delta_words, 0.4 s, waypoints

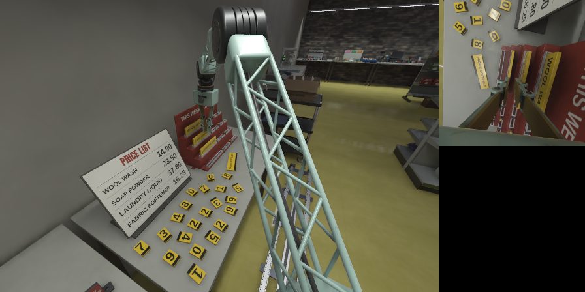R -77 467 953, -2 100 1, -91 -2 42, 15. Base. Head -23 32. Camera 689, 0 53 85, 100 0 0

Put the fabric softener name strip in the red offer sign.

R right 133 down 92 near 42 tipnear 1 ccw 12 tipright 1 open 40 B500500500
